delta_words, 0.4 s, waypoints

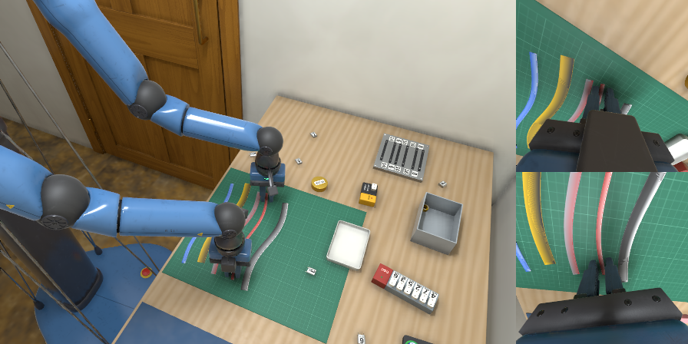R -64 895 465, 0 100 0, 99 0 -11, 16. L 27 895 706, 0 100 0, 100 0 -6, 14. Base. Camera 907, 0 74 67, 100 0 0

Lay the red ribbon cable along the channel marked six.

R down 3 close 16 L left 1 down 3 tipaway 0 close 14 B500500500
